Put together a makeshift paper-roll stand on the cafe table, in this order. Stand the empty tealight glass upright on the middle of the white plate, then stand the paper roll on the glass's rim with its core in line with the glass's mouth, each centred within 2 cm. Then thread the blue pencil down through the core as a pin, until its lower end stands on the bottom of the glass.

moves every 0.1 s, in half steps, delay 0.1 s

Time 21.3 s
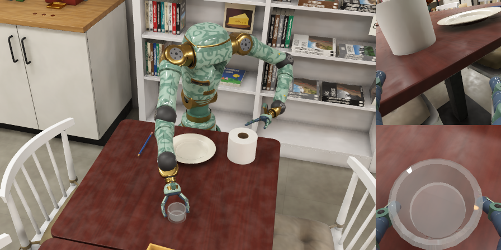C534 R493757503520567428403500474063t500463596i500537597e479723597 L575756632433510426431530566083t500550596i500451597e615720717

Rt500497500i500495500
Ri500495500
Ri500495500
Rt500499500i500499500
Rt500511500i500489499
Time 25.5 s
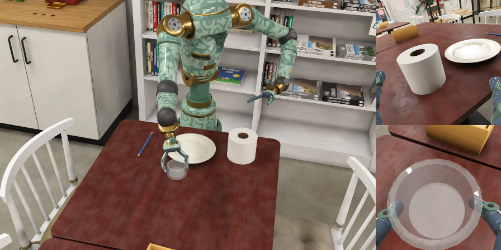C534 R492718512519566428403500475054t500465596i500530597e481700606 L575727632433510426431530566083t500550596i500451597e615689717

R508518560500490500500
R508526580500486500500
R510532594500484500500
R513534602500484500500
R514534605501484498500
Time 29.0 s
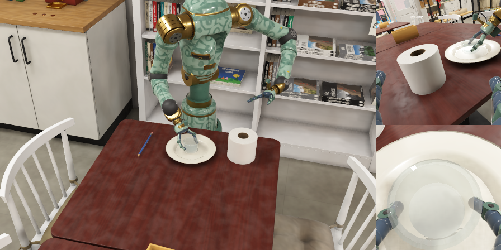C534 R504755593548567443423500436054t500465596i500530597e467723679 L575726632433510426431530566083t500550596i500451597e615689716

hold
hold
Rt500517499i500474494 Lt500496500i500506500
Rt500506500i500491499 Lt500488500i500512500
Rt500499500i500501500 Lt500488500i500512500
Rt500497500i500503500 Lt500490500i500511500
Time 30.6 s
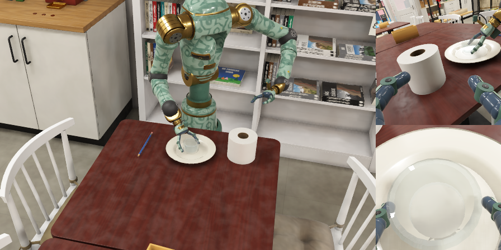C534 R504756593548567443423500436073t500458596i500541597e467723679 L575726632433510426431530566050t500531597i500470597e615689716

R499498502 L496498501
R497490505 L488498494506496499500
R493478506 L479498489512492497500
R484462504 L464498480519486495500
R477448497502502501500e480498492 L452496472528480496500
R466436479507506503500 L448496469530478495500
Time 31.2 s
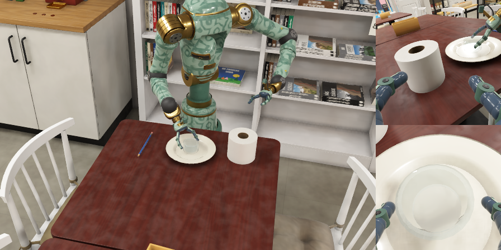C534 R503751594548567443423500436073t500458596i500541597e466722680 L570727630438517423427525564052t500531597i500469597e615689715

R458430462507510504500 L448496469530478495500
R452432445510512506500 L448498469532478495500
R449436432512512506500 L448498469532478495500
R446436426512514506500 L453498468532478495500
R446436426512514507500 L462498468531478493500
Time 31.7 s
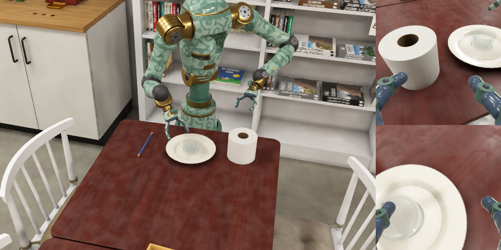C534 R491733582540573445418502443073t500458596i500541597e460723663 L557726620456542421416511553052t500531597i500469597e614694702

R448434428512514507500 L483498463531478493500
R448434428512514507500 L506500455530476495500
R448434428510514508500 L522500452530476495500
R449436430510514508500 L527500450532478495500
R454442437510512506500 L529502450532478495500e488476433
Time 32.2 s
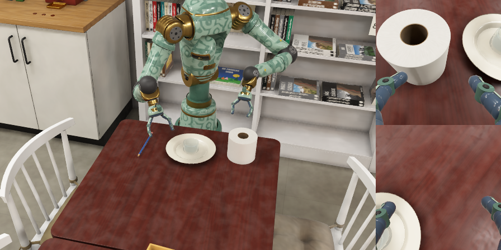C534 R476716562527582449411502455073t500458596i500541597e454716635 L554727609475567430407502536052t500531597i500469597e610696684

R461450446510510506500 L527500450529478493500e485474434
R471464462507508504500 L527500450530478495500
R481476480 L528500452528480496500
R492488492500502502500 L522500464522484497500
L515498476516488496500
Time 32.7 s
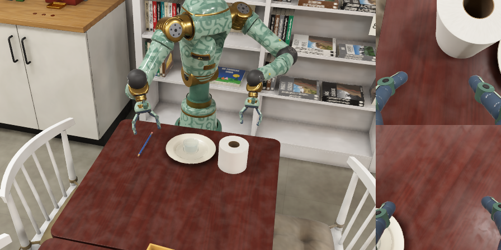C534 R467705548520587454407501462073t500458596i500541597e451704619 L562728595491585449401500516052t500531597i500469597e605690667

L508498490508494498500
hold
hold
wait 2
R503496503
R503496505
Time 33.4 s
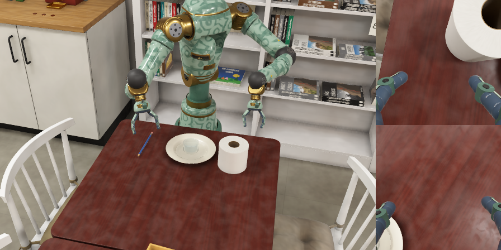C534 R466704548519587454407500463073t500458596i500541597e451704619 L564728591495589455401500511052t500531597i500469597e603689663

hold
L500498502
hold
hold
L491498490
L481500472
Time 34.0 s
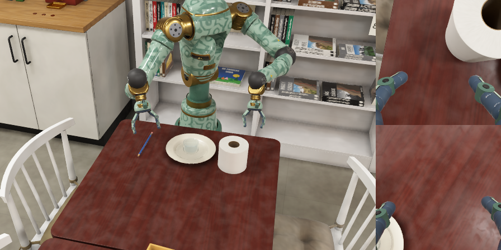C534 R467704548519587454407500463073t500458596i500541597e452704619 L564728591495589455401500511052t500531597i500469597e603689663

L468504450
L461512437
L466526442e439498451
L477540454
L489544470
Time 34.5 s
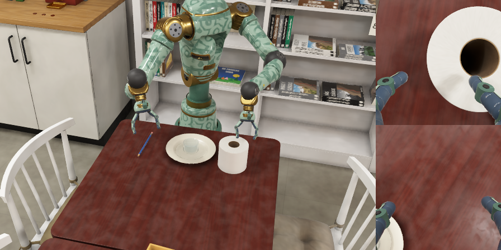C534 R467704548519587454407500463073t500458596i500541597e452704619 L555733576495589455401500511052t500531597i500469597e590689652

L496542482
L500530492
L501516498
L500506500
hold
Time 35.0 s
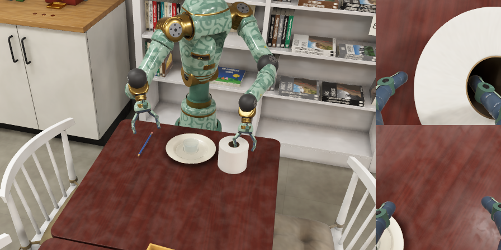C534 R467704548519587454407500463073t500458596i500541597e452704619 L554742572495589455401500511052t500531597i500469597e582692649

L501498504
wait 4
L501496504
hold
hold
hold
Lt500495500i500504500
L501498504
Li500504500
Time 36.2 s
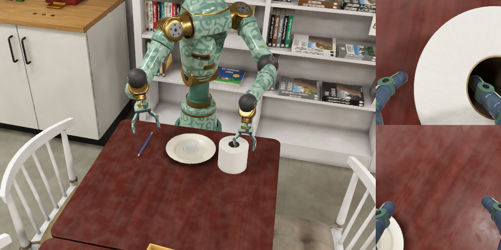C534 R467704548519587454407500463073t500458596i500541597e452704619 L554742572495589455401500511050t500531597i500469597e582692649

Lt500496500i500505500
Lt500495500i500505500
Li500505500
Lt500495500i500505500
Lt500495500i500505500
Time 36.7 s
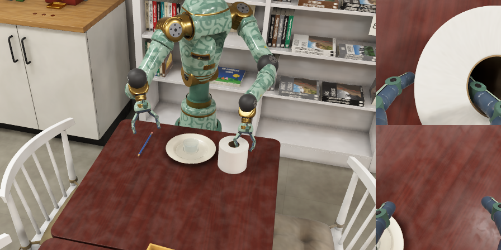C534 R467704548519587454407500463073t500458596i500541597e452704619 L554742572495589455401500511036t500523597i500476597e582692649

Lt500499500i500506500
Lt500497499i500505499
Lt500490497i500514496
Lt500484495i500521492
L499490504t500483494i500523491
L497472505t500483494i500523491
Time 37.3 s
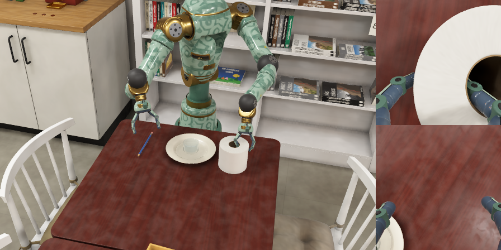C534 R467704548519587454407500463073t500458596i500541597e452704619 L554741572495589455401500511029t500520596i500480597e582692649

L486454509500502500500
L465440516500506500500
L445438527500512500500e506478488
L424446536500520500500
L413460541500524500500
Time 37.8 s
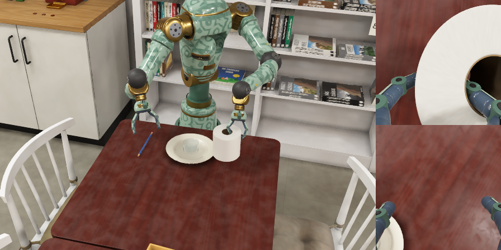C534 R467704548519587454407500463073t500458596i500541597e452704619 L545728576492589455402500518027t500519596i500481596e585688648

L409478542500522500500
L411492541500522500500
L411502539500522502500
L422506535500518502500e462504488
L443504528500512500500
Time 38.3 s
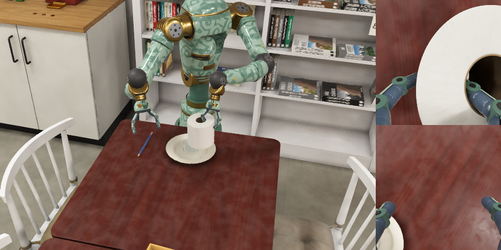C534 R467704548519587454407500463073t500458596i500541597e452704619 L520725587483589458408500538026t500519596i500482596e578689645

L467502518500508500500
L488500509
hold
hold
L501504504
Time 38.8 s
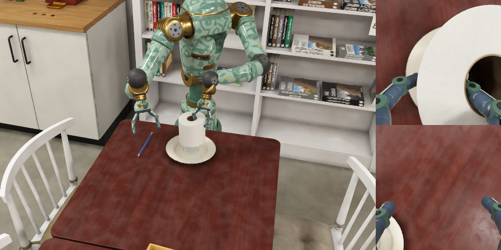C534 R467704548519587454407500463073t500458596i500541597e452704619 L514726589481589459409500543026t500518596i500482596e574689644

L500510502
L500512502
L500514502
L501512504
L501510504
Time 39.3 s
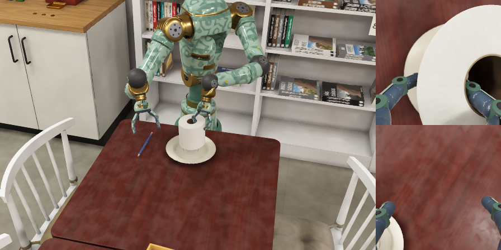C534 R467704548519587454407500463073t500458596i500541597e452704619 L513730589481589459409500542025t500518596i500482596e573691644

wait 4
Rt500498501i500502501
Rt500495501i500505501
Rt500494500i500507500
Rt500495500
hold
Ri500501500
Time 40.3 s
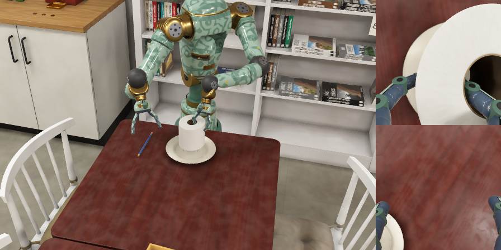C534 R467704548519587454407500463083t500451596i500549597e452704619 L514731589481589459409500542025t500518596i500482596e573692645

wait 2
Rt500508499i500489497 Lt500492498i500511497
Rt500512496i500488496 Lt500499500i500501500
Rt500511495i500489494 Lt500502500i500498500
Rt500509492i500488490 Lt500504500i500496500
Rt500513491i500489491 Lt500511500i500490500
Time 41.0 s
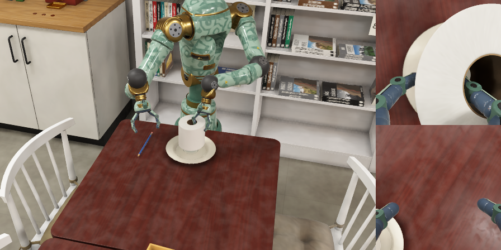C534 R467704548519587454407500463062t500463593i500536593e452704619 L514731589481589459409500542030t500520596i500480597e573692645

Rt500512492i500490493 Lt500512500i500488500
Ri500491497 Lt500509500i500491500
Rt500509498i500490499 Lt500503500i500496500
Rt500511499i500498499
Rt500513498i500495498
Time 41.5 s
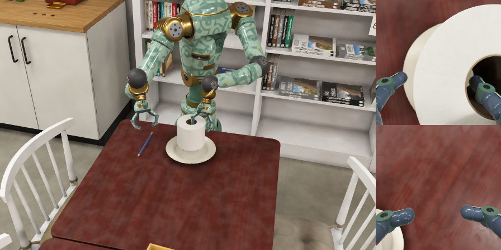C534 R467704548519587454407500463031t500479584i500520585e452704619 L514731589481589459409500542052t500532596i500469597e573692645

Rt500502500i500496500
hold
Rt500497501
Rt500499500i500495499
Rt500506497i500489494
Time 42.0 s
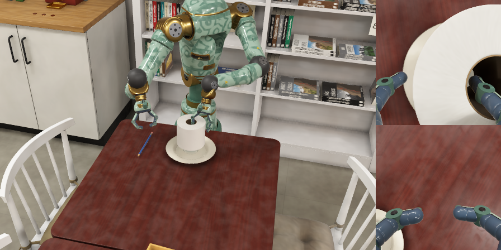C534 R467704548519587454407500463022t500484584i500516585e452704619 L514731589481589459409500542052t500531596i500469597e573692645

Rt500501500i500497499
R501500506500496500500i500503502 L501492504
R500502510499492502500 L504482509
R500508518499486506500 L509466514
R501514529500478510500 L515448521
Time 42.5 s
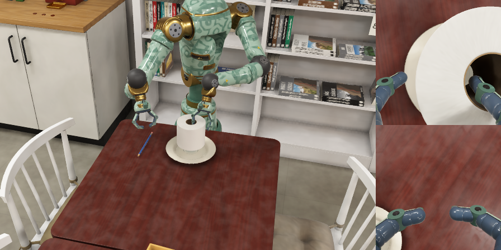C534 R467705549520587454409499459018t500485584i500514585e451704619 L514728590481589459409500542052t500531596i500469597e574691644

R498516533499470513500i500501500 L535442525e542476503
R497520538499466513500 L560446527498500500500e561476515
R499520539499466513500 L580454526496500501500e574480528
R499520539499464515500 L594462525e579482541
R498522537499464515500 L602466523499502502500e579482549
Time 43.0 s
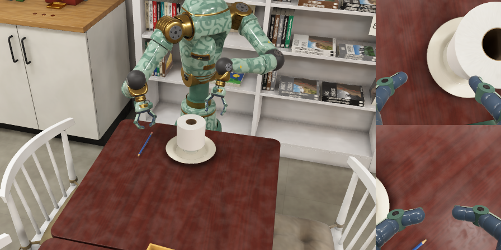C534 R466711558522589460426489434020t500485584i500515585e447706627 L529714596480588457409500542052t500531596i500469597e588686648

R498522537499464515500 L604468525497502503500e577482558
R499522539499464513500 L602468523e570480562
R497520540497466513500 L598468522498500500500e559478560
R497522538497466515500 L581474520498500500500e548482555
R497522538499464515500 L557482515
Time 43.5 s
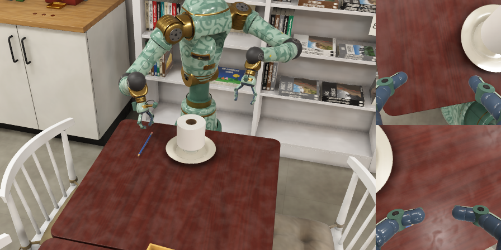C534 R465717568522592466454479414020t500485584i500515585e441708636 L557706602479587456410500543052t500531596i500469597e608680664

R499522539499464515500 L533490509498500500500
R499522539499466515500 L514496505
R498522537499466515500 L503498503
R498522537499464515500
R499522539499464515500
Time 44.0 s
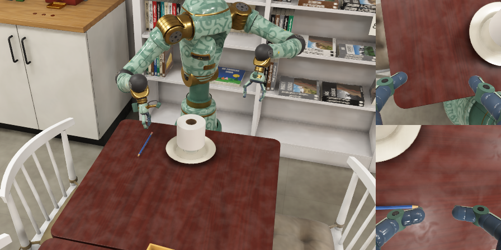C534 R465724578519594473489474404020t500485584i500515585e437707644 L563704603479587455410500543052t500531596i500469597e612679670

R497522540499466513500
R497520538499466513500
R498520537499464515500
R499522539499464515500
R499522539499466515500
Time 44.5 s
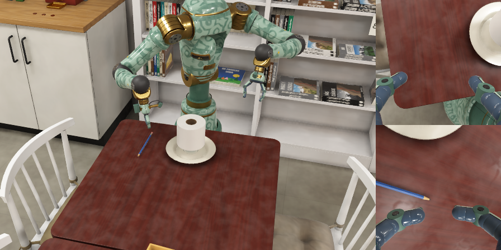C534 R464730589515596478525475407020t500485584i500515585e433705653 L563704603479587455410500543052t500531596i500469597e612679670

R499522539499466515500
R498522537499464515500
R498522537499464515500
R499522539499464513500
R499522539499466513500
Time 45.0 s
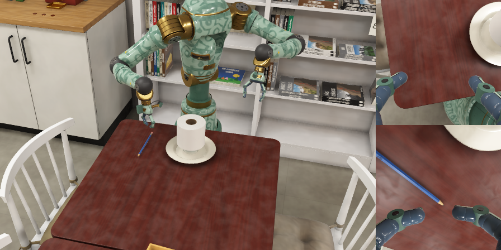C534 R464737599508598481558480421020t500485584i500515585e429701661 L563704603479587455410500543052t500531596i500469597e612679670

R497522540499466515500
R498522537497464515500
R498522537497464515500
R499522539499466515500
R499522539499466515500
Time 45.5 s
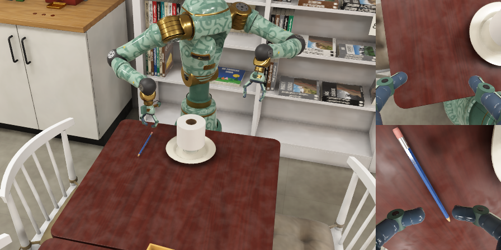C534 R463744609501598481583489446020t500485584i500515585e426696668 L563704603479587455410500543052t500531596i500469597e612679670

R498520537499466513500
R498520535499468513500
R499516529500474510500
R499510521499482506500
R499506513499490504500
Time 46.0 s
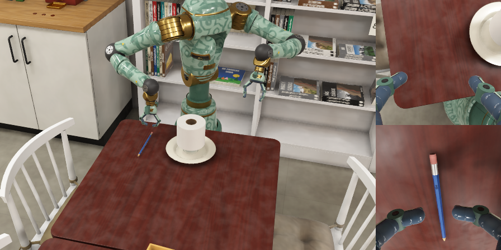C534 R462749618496598481596499471020t500485584i500515585e424691671 L563704603479587455410500543052t500531596i500469597e612679670

hold
hold
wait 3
R498498500
hold
hold
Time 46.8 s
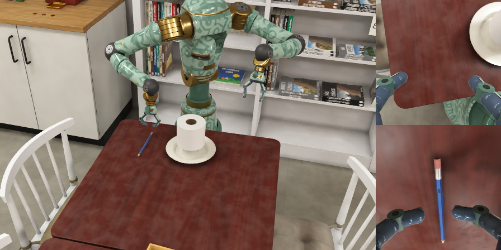C534 R462750618495598480597500474020t500485584i500515585e423690672 L563704603479587455410500543052t500531596i500469597e612679670

hold
R500510502
R503522503
R503534503
R503542503
R501542504
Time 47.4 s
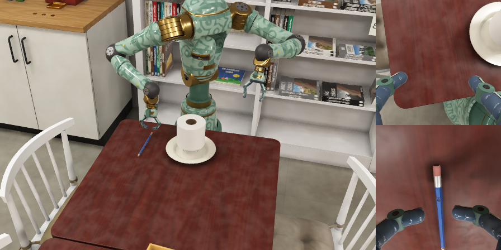C534 R462754618495598480597500474020t500485584i500515585e424692671 L563704603479587455410500543052t500531596i500469597e612679670

R500536502
R500524502
R500512502
R500504502
hold
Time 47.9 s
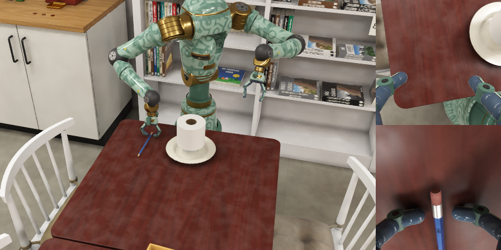C534 R463763619495598480597500474020t500485584i500515584e427696671 L563704603479587455410500543052t500531596i500469597e612679670

Rt500500501
hold
Rt500504501i500496501
hold
Rt500504501i500496501
Rt500503501i500496501
Ri500496501
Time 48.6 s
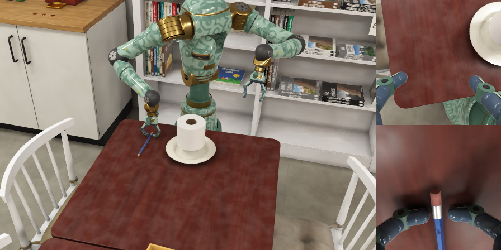C534 R463763619495598480597500474012t500489584i500512584e427696671 L563704603479587455410500543052t500531596i500469597e612679670

Rt500502501i500496501
Rt500503501i500496501
Ri500496501
Rt500503501i500496501
Rt500499500i500498499
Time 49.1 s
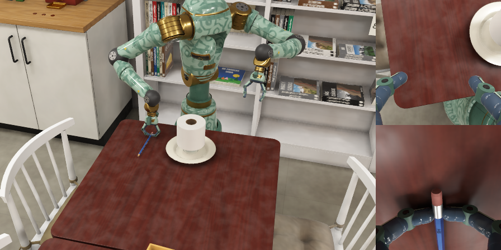C534 R463763619495598480597500474005t500492584i500508584e427696671 L563704603479587455410500543052t500531596i500469597e612679670

Rt500502498i500494497
Rt500504496i500491494
Rt500504497
R499496502t500505498i500492496
R499488502
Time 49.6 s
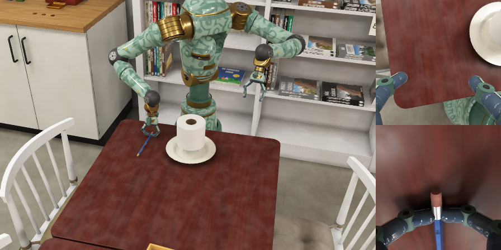C534 R463763619495598480597500474003t500492583i500506583e427696671 L563704603479587455410500543052t500531596i500469597e612679670

R502470500502500500500t500504499i500493497
R505454497505504495500t500502499i500496498
R512442491511508487500t500501499i500497498
R520438487519512483500
R525438484524514480500
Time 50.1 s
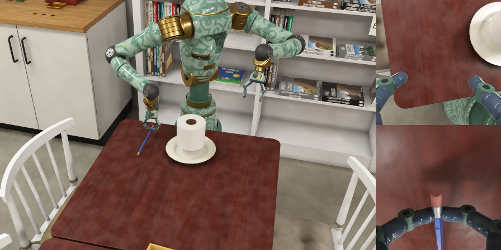C534 R465752617501599487595495470004t500492584i500506584e424693669 L563704603479587455410500543052t500531596i500469597e612679670

R526438481525516476500t500503499i500496498
R525440482525516476500
R525442482525516476500
R526440481525516476500
R526440481525516476500
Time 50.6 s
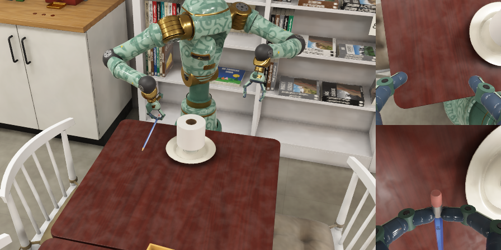C534 R472736612522597509587484453004t500492584i500507584e423692659 L563704603479587455410500543052t500531596i500469597e612679670

R525442484525516476500
R525442484523516476500
R527440483526516478500
R527440483526516478500
R525442482525516476500
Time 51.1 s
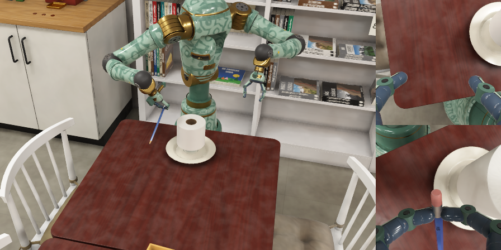C534 R480719607546585526574479436004t500492584i500507584e424692648 L563704603479587455410500543052t500531596i500469597e612679670

R525442484525516476500
R527442483525516476500
R527442483523516476500
R525442484523516476500
R525442486525516476500
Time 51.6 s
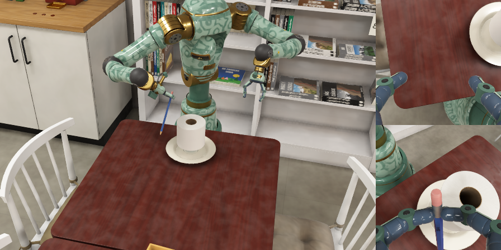C534 R487703601568565535559481421004t500492584i500507584e426691640 L563704603479587455410500543052t500531596i500469597e612679670

R527442485525516476500
R527442483525516476500
R527444485525516476500
R532448486526516478500
R547462489524516478500
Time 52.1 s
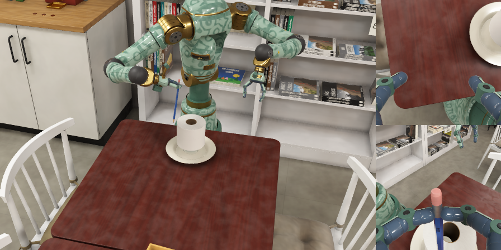C534 R495687596585538536542490410004t500492584i500507584e428691634 L563704603479587455410500543052t500531596i500469597e612679670

R558478493522516479500
R552490496516512482500
R539496499511508487500
R521498501
hold
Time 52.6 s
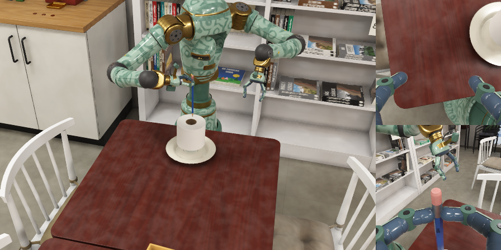C534 R507683594593518531531500405004t500492584i500507584e432693630 L563704603479587455410500543052t500531596i500469597e612679670

R501498504500500500500
hold
R500500502
R498510500499500502500
R494524501
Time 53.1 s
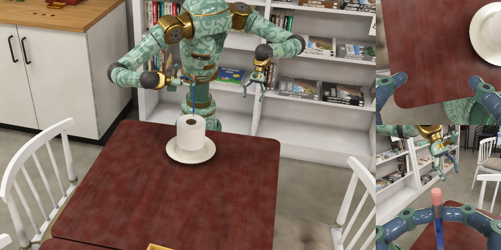C534 R507683594593518531531500405004t500492584i500507584e432694630 L563704603479587455410500543052t500531596i500469597e612679670

R494546501497500503500
R496568501
R499582502499500502500
R499586502
R499588502
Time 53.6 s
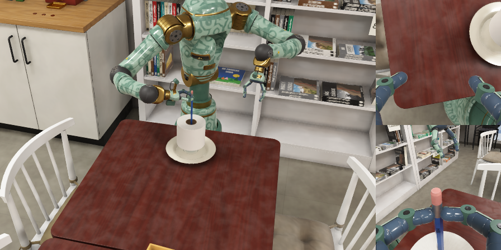C534 R506700593593521530531499405004t500492584i500507584e434699634 L563704603479587455410500543052t500531596i500469597e612679670

R500586502e516524508
R501572504
R501554504
R501534504
R500518502
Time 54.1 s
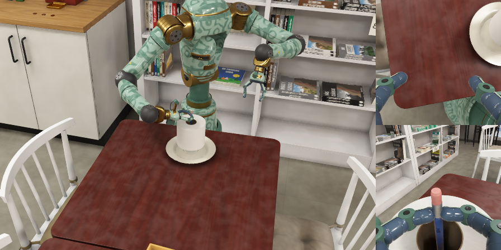C534 R506720593593521530531499405004t500492584i500507584e438705637 L563704603479587455410500543052t500531596i500469597e612679670

hold
Ri500495498
R500500502t500503498i500494497
Rt500504498i500493496
Rt500503498i500495497
Rt500501499i500498499
Rt500499500i500501500
Rt500497500i500504500
Rt500494501i500506500
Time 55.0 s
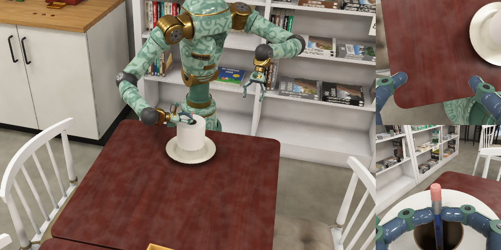C534 R506722593593521530531499405004t500492584i500507585e439706637 L563704603479587455410500543052t500531596i500469597e612679670

Rt500490501i500511500
hold
hold
hold
hold
